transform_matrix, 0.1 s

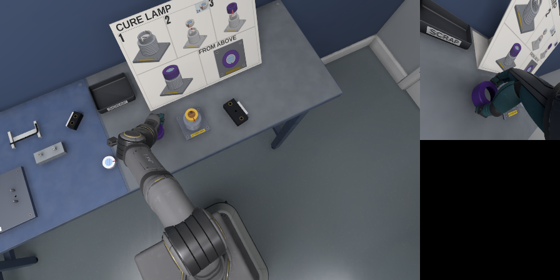R 478 -38 38, -1 0 -100, 71 -71 -1, 46, tips 12 10 105, 17 69 105, 4 68 105. Base. Camera 136 -56 904, 26 -13 -96, -47 -89 0
matrix: 0.708 0.707 -0.005 0.478 0.707 -0.708 0.003 -0.038 -0.001 -0.006 -1.000 0.038; gripper: 0.046; thumb: 0.012 0.010 0.105; index: 0.017 0.069 0.105; middle: 0.004 0.068 0.105
base: 0.000 0.000 0.000

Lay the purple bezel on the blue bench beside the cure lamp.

matrix: 0.708 0.706 -0.002 0.478 0.706 -0.708 0.004 -0.038 0.002 -0.004 -1.000 0.016; gripper: 0.031; thumb: 0.014 0.029 0.102; index: 0.016 0.056 0.103; middle: 0.005 0.060 0.104
